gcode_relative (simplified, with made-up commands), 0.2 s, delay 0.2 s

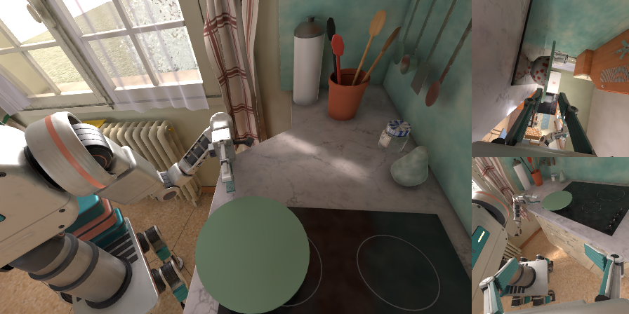R 436 -60 284, -15 74 -66, 99 11 -10, 144. L 283 546 87, 88 -48 2, -2 1 100, 40. Camera 636 417 556, -63 30 -71, 58 80 -17

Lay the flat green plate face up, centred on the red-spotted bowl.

T1 G91 G1 X0.0 Y0.1 Z0.0
T2 G91 G1 X-0.1 Y0.1 Z0.0
